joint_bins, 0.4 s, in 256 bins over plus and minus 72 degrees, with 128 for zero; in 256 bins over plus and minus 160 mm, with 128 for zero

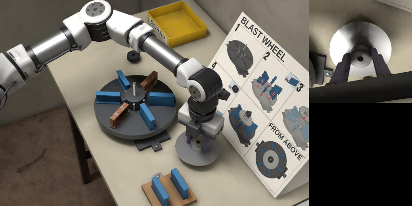R joints -10 103 93 87 77 88 -104, 712 -311 44, 0 1 -100, 47 -88 -1, 42. Torso joints 576. Base. Camera 240 -932 1036, 32 60 -73, 88 -48 0

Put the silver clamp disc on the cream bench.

128 127 129 128 129 127 128 67 128 128 128 128
